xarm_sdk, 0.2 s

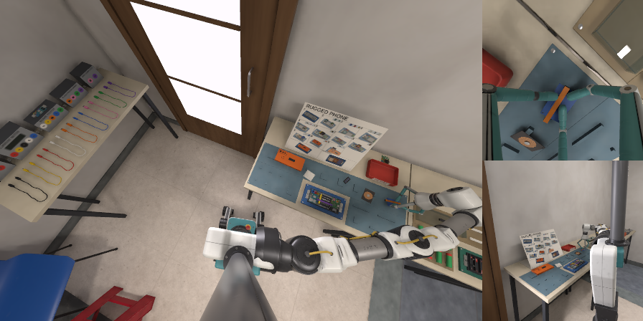R 353 -846 -13, 0 9 -100, -100 7 0, 19, tips 0 -16 168, 13 8 168, -13 8 168. Base. Camera 120 -5 949, 36 6 -93, 15 -99 -1
arm.set_servo_cartesian([353.4, -845.6, -13.2, 179.8, 5.2, -94.0])
arm.set_gripper_position(90)
arm.move_thumb(0.0, -15.9, 167.7)
arm.move_index(13.3, 8.0, 167.8)
arm.move_middle(-13.4, 8.0, 167.6)
base.move(0.0, 0.0, 0.0)

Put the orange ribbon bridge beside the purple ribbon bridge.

arm.set_servo_cartesian([353.7, -844.9, -13.6, 179.7, 5.3, -94.5])
arm.set_gripper_position(46)
arm.move_thumb(0.0, -10.9, 167.7)
arm.move_index(8.3, 5.0, 167.8)
arm.move_middle(-9.4, 5.0, 167.6)
base.move(-0.1, -0.1, 0.0)
